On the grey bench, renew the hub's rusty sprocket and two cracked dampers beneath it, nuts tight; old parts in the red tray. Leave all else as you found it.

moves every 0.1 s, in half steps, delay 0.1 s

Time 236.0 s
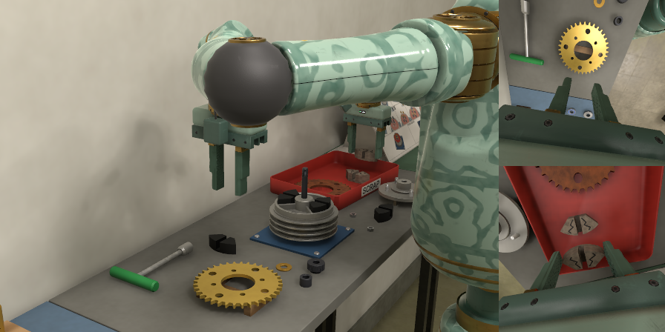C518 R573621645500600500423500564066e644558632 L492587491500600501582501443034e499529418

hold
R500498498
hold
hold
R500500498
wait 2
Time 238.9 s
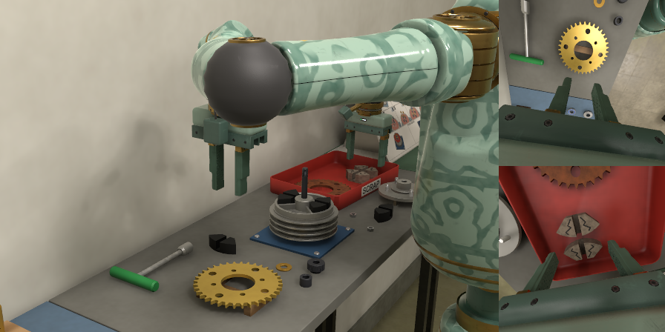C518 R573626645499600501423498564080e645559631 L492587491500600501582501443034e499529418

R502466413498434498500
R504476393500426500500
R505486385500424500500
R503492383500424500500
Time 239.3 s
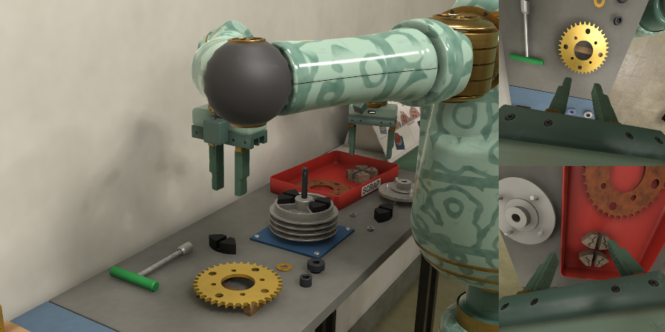C518 R574617629499600501404499527080e647557632 L492587491500600501582501443034e499529418

R503498383498424500500
R503500383498424498500
R503504383498426498500
R503508383500426500500
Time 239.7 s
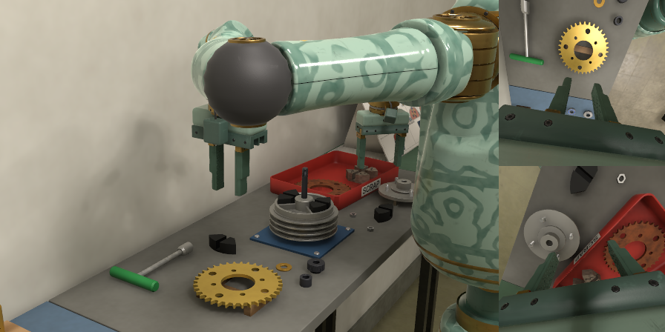C518 R575616605499600501404499472080e643561631 L492587491500600501582501443034e499529418

R504516393500426500500
R503524407498426500500e459556469
R503532436498442500500
R501534470498472500500
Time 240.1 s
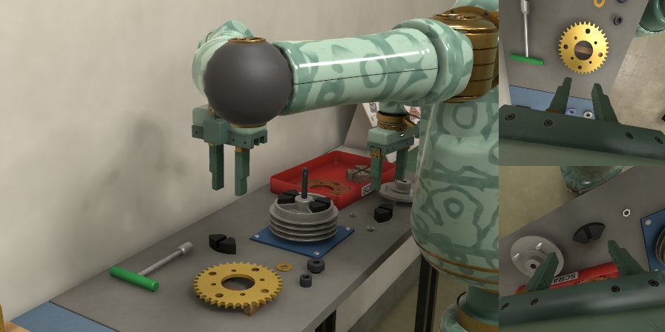C518 R575619582499600501433500426080e633572626 L492587491500600501582501443034e499529418

R501530492
R502522500
R500512500
hold
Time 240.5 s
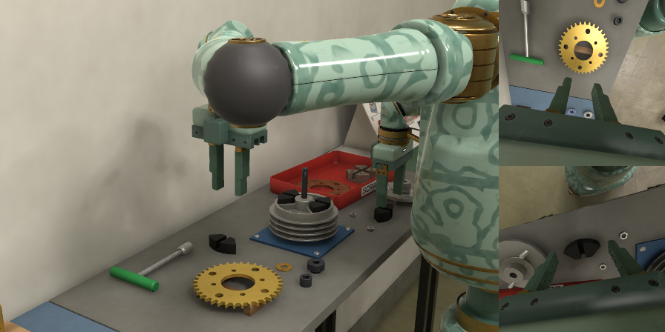C518 R575626579500600500443500418080e633577623 L492587491500600501582501443034e499529418

R500500500
hold
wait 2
R502506502
R501516504
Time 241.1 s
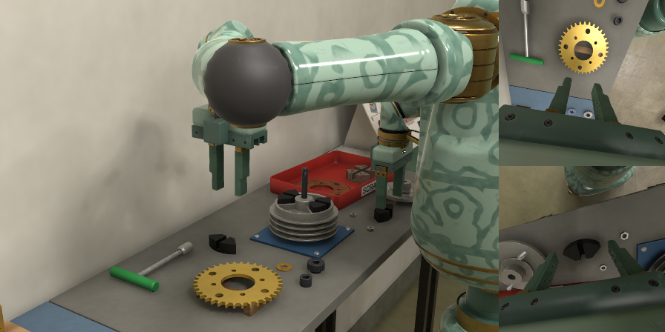C518 R575626579499600500442499418080e633577622 L492587491500600501582501443034e499529418

R501526504
R502530500
R500524500
R500514500
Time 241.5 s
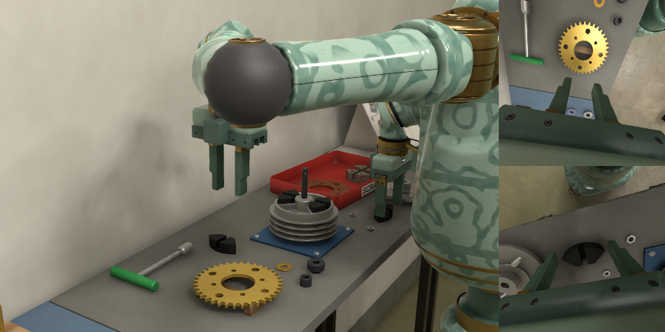C518 R575631579499600500442499418080e635579621 L492587491500600501582501443034e499529418

hold
R500500498502500500480
hold
hold
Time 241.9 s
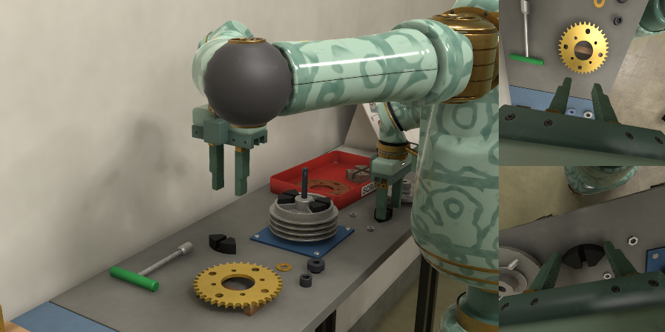C518 R575633579499600501442500418067e636580620 L492587491500600501582501443034e499529418

hold
hold
R502500500500500500493
R502500500500500500504
hold
R500500500
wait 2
R500480500
R494456499500492500500
R469434491500456500500
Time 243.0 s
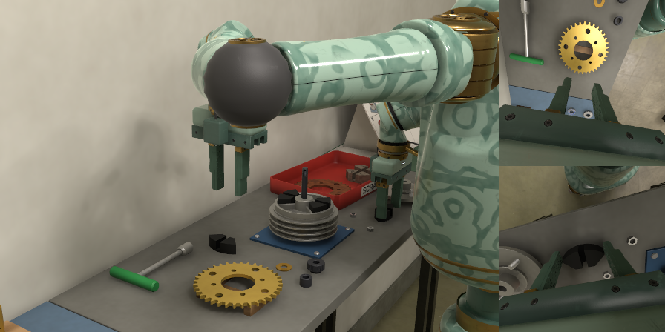C518 R575632579499600500442500418066e635579621 L492587491500600501582501443034e499529418

R439422480500416500500e410482507
R411420473500396500500e383482497
R394424468500392500500e371478485
R389432463500392500500e371476470
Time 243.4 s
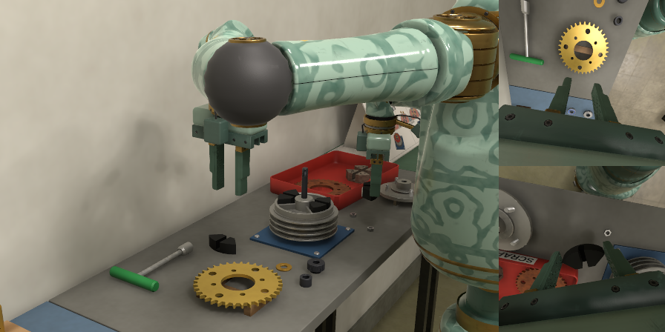C518 R564616576499600500490500400066e618575622 L492587491500600501582501443034e499529418

R389440463500392500500e381476460
R394460464500392502500e402482453
R408482470500398502500
R446512483500436502500
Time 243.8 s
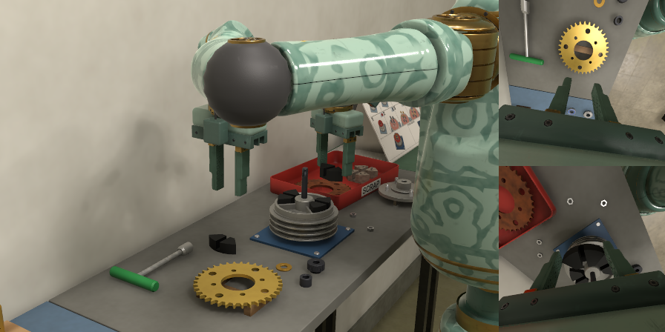C518 R540604568500600501565501424066e593570615 L492587491500600501582501443034e499529418

R483532493
R502534500500498502500
R504524501
R502512500
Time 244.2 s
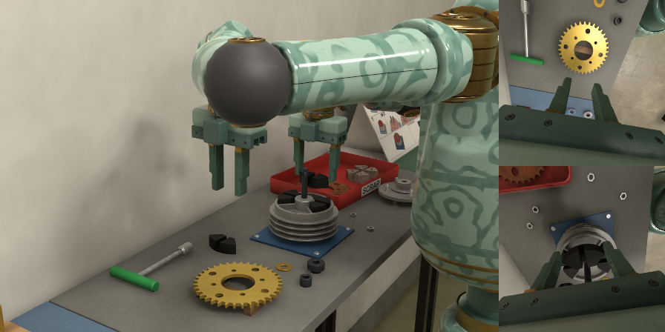C518 R533608566499600500584501445066e589575608 L492587491500600501582501443034e499529418

R500504500
hold
hold
hold
hold
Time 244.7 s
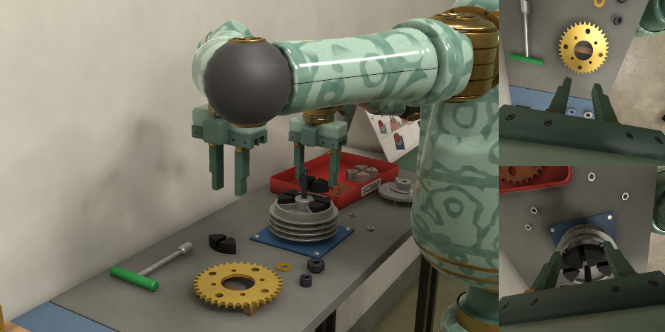C518 R533610566499600500583501445066e590576607 L492587491500600501582501443034e499529418

R500502500
R500504498498502500500
R498508498
R500508498
R500510500
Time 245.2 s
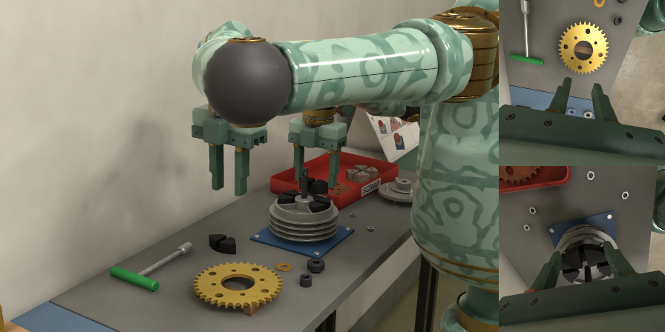C518 R533611566499600500583500444066e591577607 L492587491500600501582501443034e499529418

R500510500
R500510500
R502508500
R502508498
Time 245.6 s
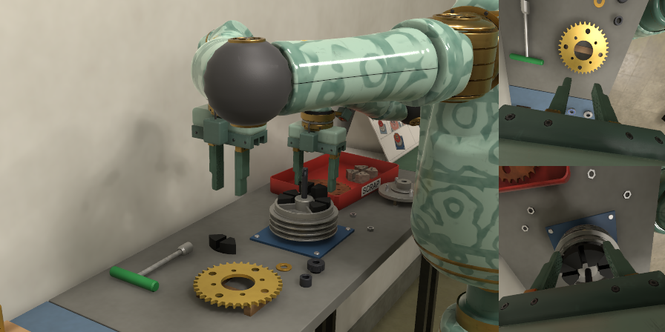C518 R533613566499600500583501444066e591579606 L492587491500600501582501443034e499529418

R500510500
R500510500
R502510500
R502512500
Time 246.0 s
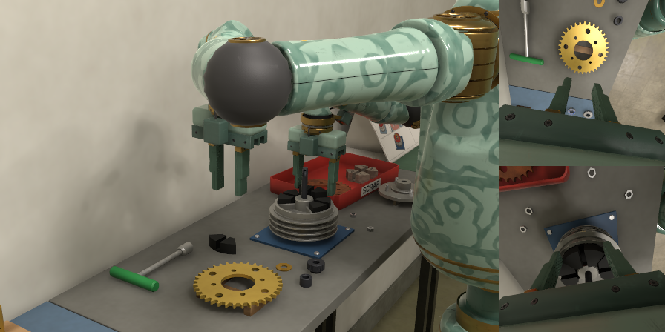C518 R533615566499600499583501444066e592580605 L492587491500600502582501443034e499529418

R502514500
R502514500e506516489
R502514500
R502516500
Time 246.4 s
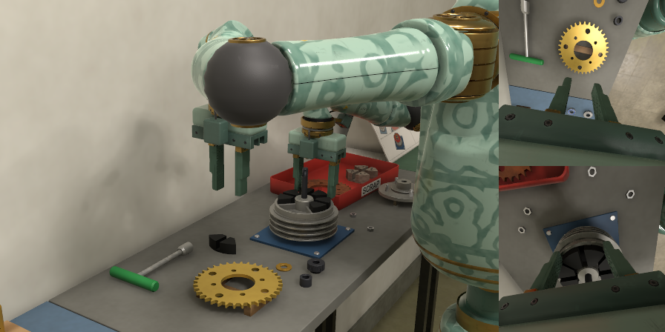C518 R533617566499600499583501444066e593582603 L492587491500600501582501443034e499529418

R502516500
R502518500
R500500500
hold
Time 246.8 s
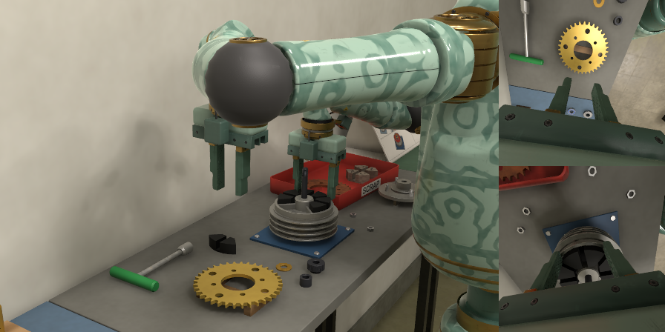C518 R533617566499600499583501444066e593582603 L492587491500600502582501443034e499529418

hold
hold
hold
hold
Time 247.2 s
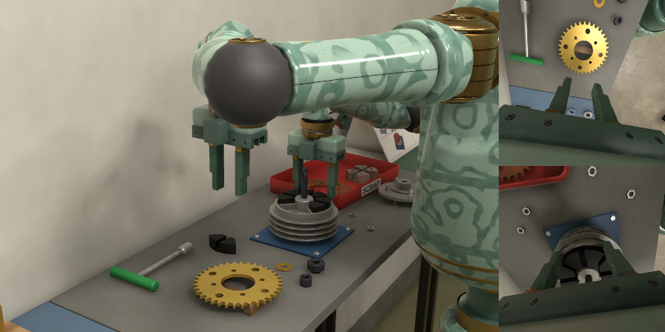C518 R533617566499600499583500444066e593582603 L492587491500600501582501443034e499529418

R502498500
hold
R502496500
hold
hold
R502498500
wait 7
R502500500500500500510
R502500500500500500509
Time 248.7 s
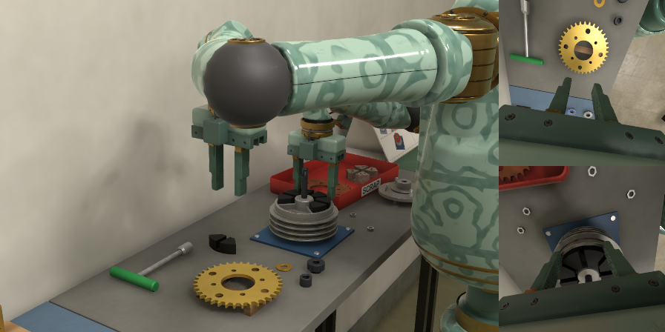C518 R533617566499600499583501444066e593582603 L492587491500600501582501443034e499529418

hold
R500498500
R500494500 L499504506500500500540
R500476500 L497518532500502500540
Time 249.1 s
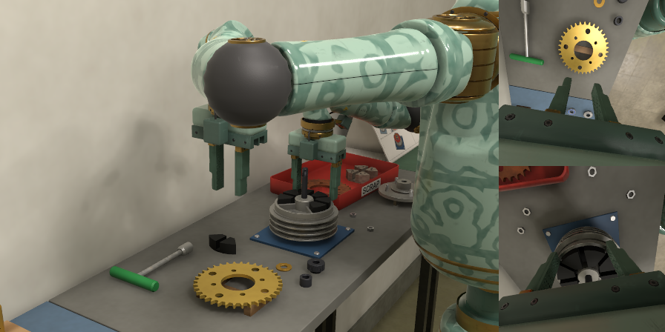C518 R533617566499600499583501444075e593582603 L492587491500600502582501443034e499529418

R502458500 L494534562500504500539
R500450502 L489550589500504500500
R505448507500510500500 L489560604500504500500
R527444531500542500500 L490564608500504500500
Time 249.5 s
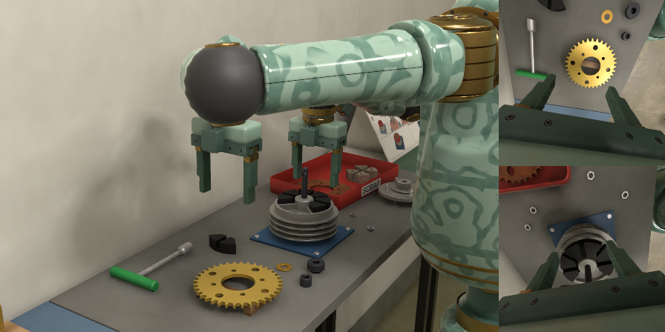C518 R533609566499600500583501444075e590576607 L490595505501600501581500441081e492532429

R553442559500576498500 L490566608502504502500
R572450581498592498500e569436586 L490568608502504502500
R580458592498596500500e592442580 L489572604502504500500
R584462595500596500500e606444572 L491574588502506500500
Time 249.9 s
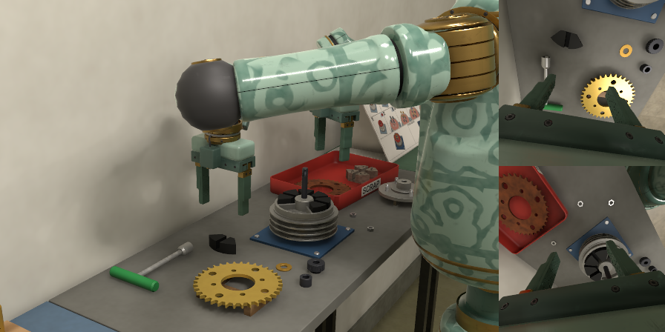C518 R545598579499600500542500409075e597563622 L488610528501600500579500439081e487540453

R584466593500596498500 L493570566
R584468595498596498500 L496556536
R582470593498596498500 L498538512
R575474583500596498500 L498524500
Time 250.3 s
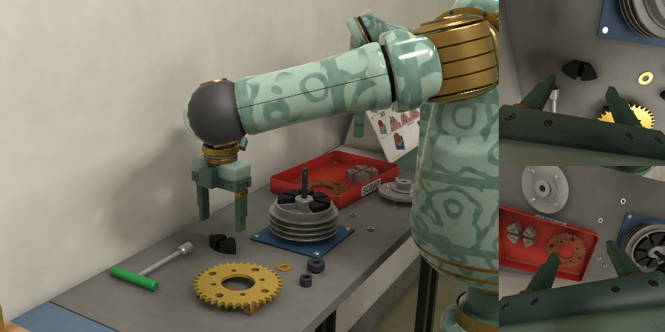C518 R562591599498600500474499404075e621551635 L487623540501600501578500437081e489550468

R563480571500596498500 L498516498
R546486554500596498500
R531490536500586498500
R517494519500552498500
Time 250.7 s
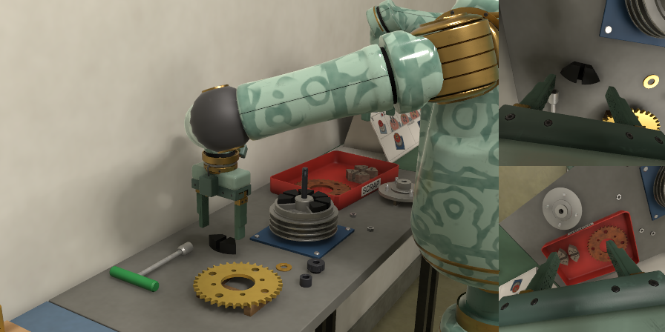C518 R574587613499600500418499443075e641541637 L487626540501600501578500437081e490552469

hold
hold
L500500500
L498508502
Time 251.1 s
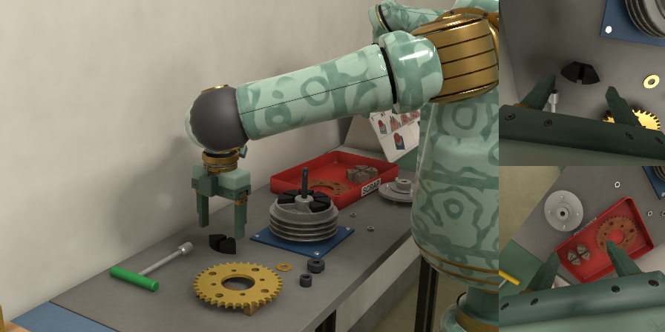C518 R575587614499600500410499456075e644540637 L487626539501600502578501437081e490552469

L496516501
L496526501
L498530500
L500524498
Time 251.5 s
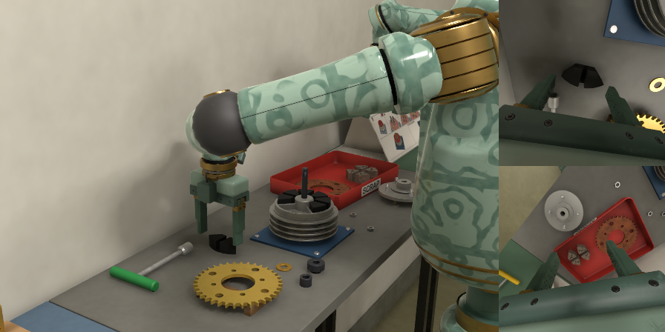C518 R575587614500600500410500456075e644540637 L486631540501600501578500437081e491554470

L500514498
hold
L500500500500500502479
hold
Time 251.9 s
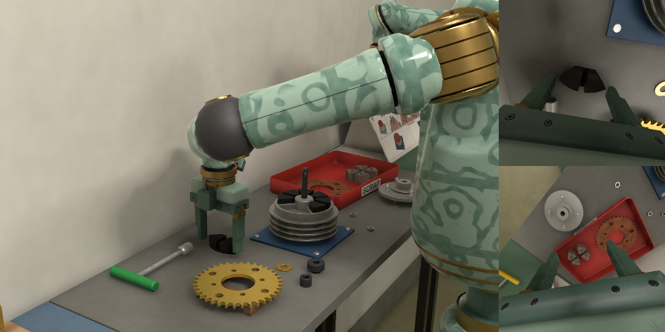C518 R575587614499600500410500456075e644540637 L486633540501600501578500437081e491556470

L500498500500500500500
hold
hold
L502500500500500500493
L502500500500500500504
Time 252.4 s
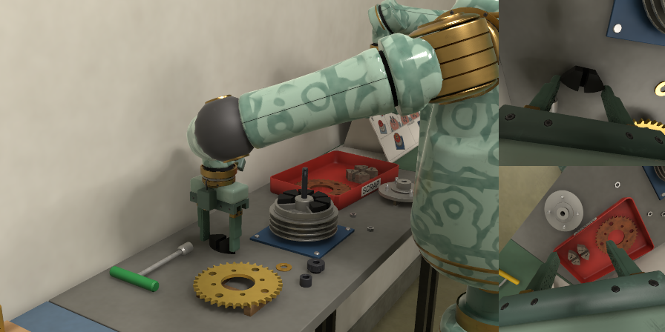C518 R575587614500600500410500456075e644540637 L486633540500600501578501437066e491556470

hold
L500498498
hold
hold
hold
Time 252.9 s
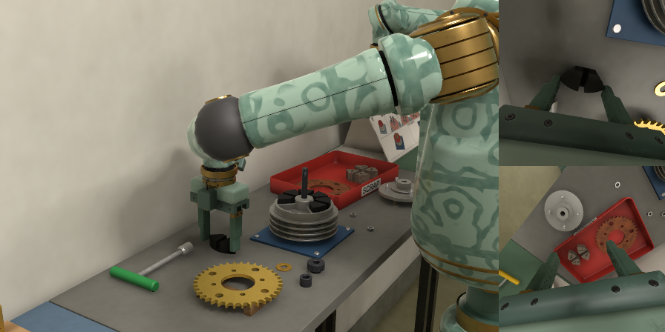C518 R575587614500600500410500456075e644540637 L486633540500600501578501437066e491556470

L500480500
L504456501
L525434506500498500500
L553424511500496500500
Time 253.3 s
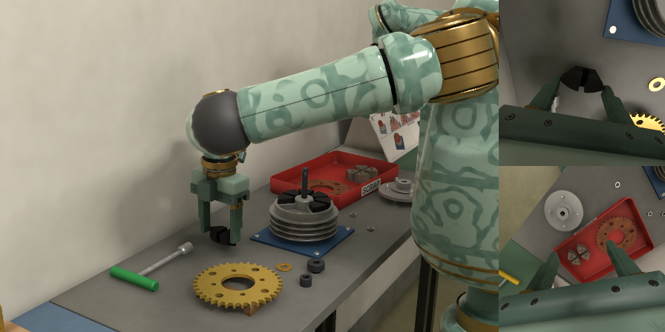C518 R575587614500600500410500456075e644540637 L486627540500600501578501437066e490554469

L574420516500494500500
L588424519
L598430520498494498500
L602440521498494498500
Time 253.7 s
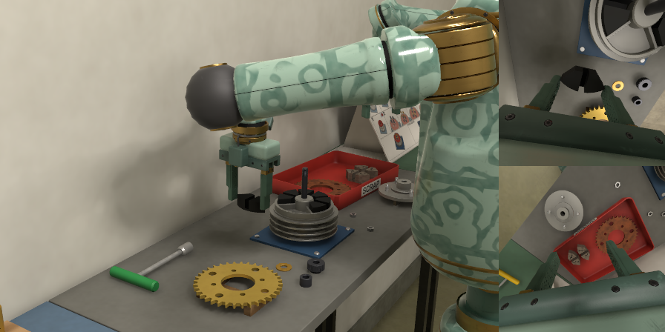C518 R575587614500600500410500456075e644540637 L503611543500600502580501440066e488545471

L596460520500494500500
L582484518500496500500
L551512511
L520530503
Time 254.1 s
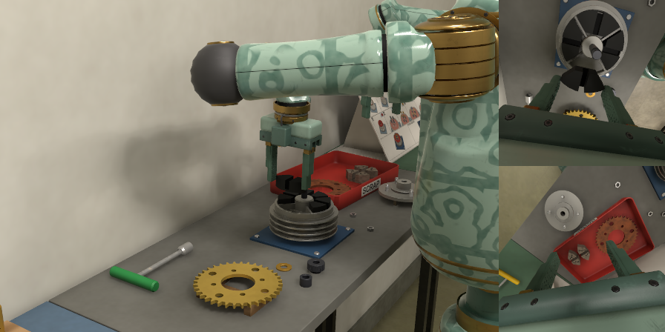C518 R575587614500600500410500456075e644540637 L520604547500600501582501443066e489538481

L502532500
L498522500
L500510498
hold
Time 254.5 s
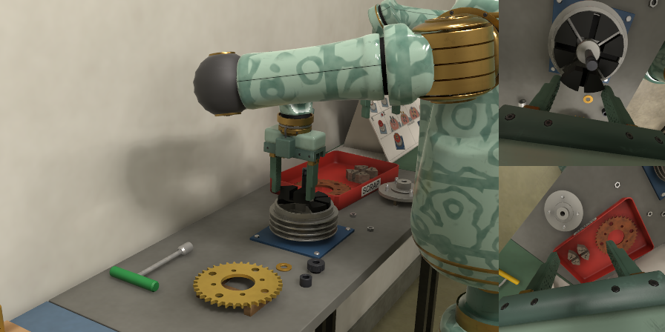C518 R575587614500600500410500456075e644540637 L522610547500600501582500443066e490542482

hold
hold
L502502500500498500500
L502504500500496500500
L502508500
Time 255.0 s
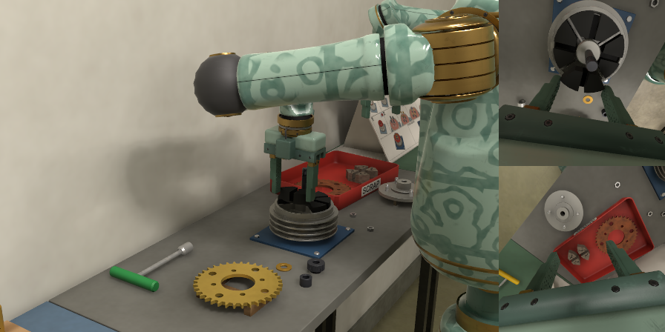C518 R575587614500600500410500456075e644540637 L522611547500600501583501444066e490543482

L500510500
L500510500
L500508500
L500508498
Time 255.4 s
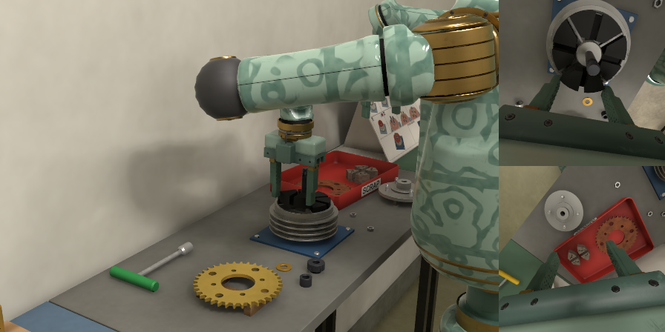C518 R575587614500600500410500456075e644540637 L522613547500600501583500445066e491544482

L500510498
L500510500
L502510500
L502510500
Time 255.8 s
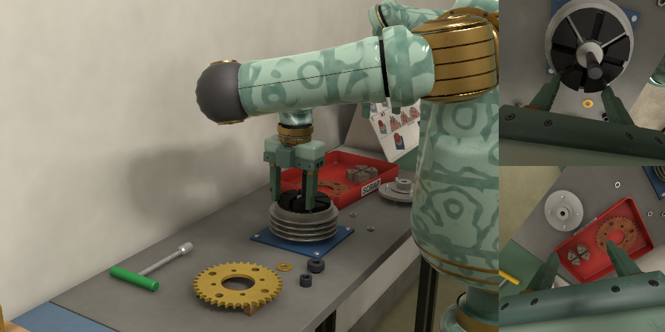C518 R575587614500600500410500456075e644540637 L522615547500600501583500445066e491546482

L502510498
L500512498
L500514498
L500514500
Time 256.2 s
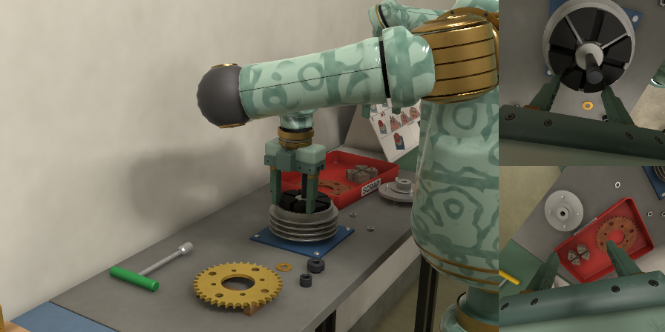C518 R575587614499600500410500456075e644540637 L522617547500600502583501445066e491547482

L500512500
L500514498
L500518498
L500500500500500500500
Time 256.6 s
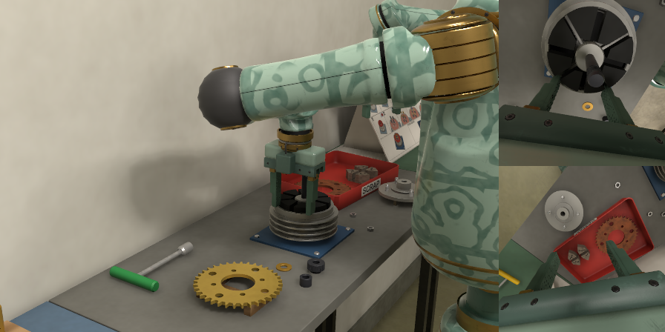C518 R575587614499600500410499456075e644540637 L522618547501600501583500445066e492548482

hold
hold
hold
hold
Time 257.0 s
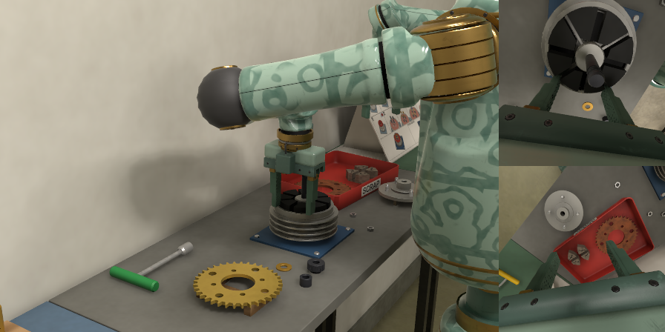C518 R575587614500600500410500456075e644540637 L522618547501600501583500445066e492548482

hold
L500498498
hold
L500496498
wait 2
L500498500500500500510
L500498500500500500509
hold
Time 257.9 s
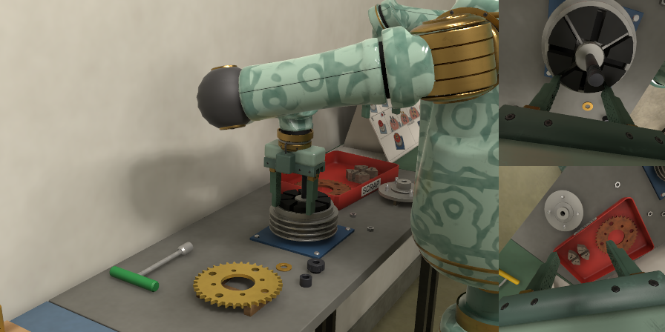C518 R575587614499600500410500456075e644540637 L522618547501600501583500445075e491547482

hold
R511514496500520500470 L500488498
R528542488500558500500 L500468498
R548572482500586500500 L502454500
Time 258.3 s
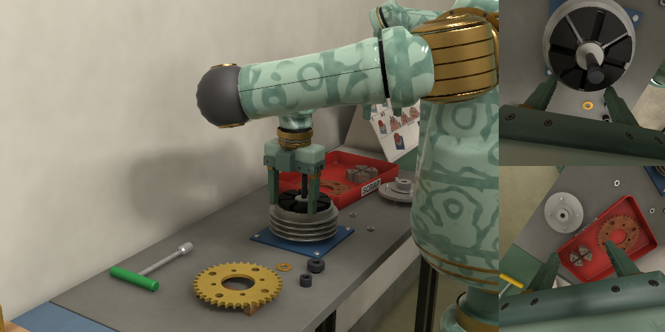C518 R576589614500600500406500466058e645540637 L522616547501600501583500445075e491547482

R559592477500594500500 L502450500
R556600479500594500500 L491448482500494500500
R546600481500596500500 L472444447500486500500
R529582487500574500500 L457446416498480500500
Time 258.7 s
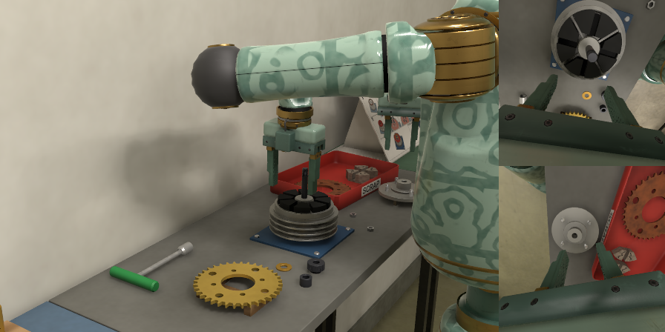C518 R588609610499600500406500534045e655542634 L521605545500600502585501447075e490540481

R513556492502536500500 L448452398498478500500
R504534499502510500500 L443460391498476500500
R502520500 L442464387498476500500
R500510500 L442468387498476500500
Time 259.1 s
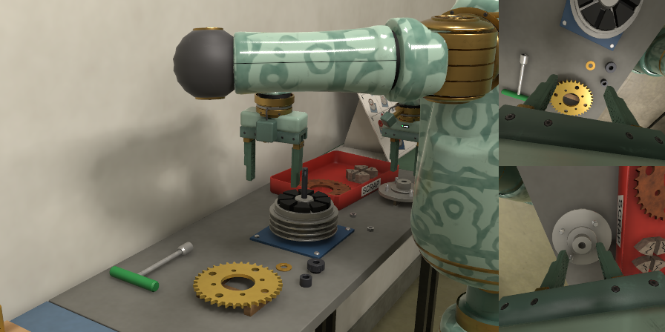C518 R590620609499600500418499557045e656546633 L509595524500600502592500462075e486531458

L444470385498476500500
R500500500 L445472392498476500500
L451478405498478500500
L462482425498478500500
